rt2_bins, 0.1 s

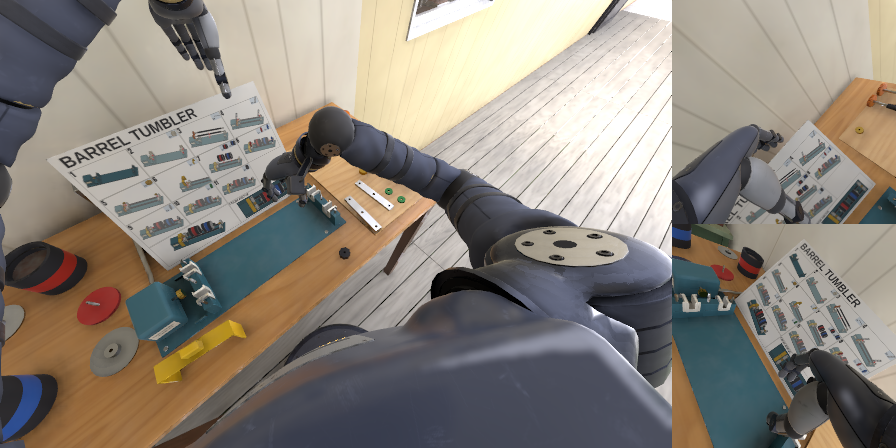R 456 -68 968, 0 1 -100, 71 70 0, 52, tips 15 14 124, 24 80 125, 6 83 125, -10 40 66, -21 39 60. L 610 -27 1179, 0 0 -100, -100 0 0, 96, tips 15 12 123, 21 -106 124, 4 -106 125, -13 -107 122, -28 -104 102. Base. Camera 112 -29 1387, 47 -22 -85, -43 -90 0

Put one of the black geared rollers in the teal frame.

0 136 113 127 128 128 102 146 128 126 128 128 129 128 128 126 128 128 128 128 128 128 128 128 128 128 128 128 128 0 128 128 128 128 128 128 128 128 128 128 128 128 128 128 128 128 128 128
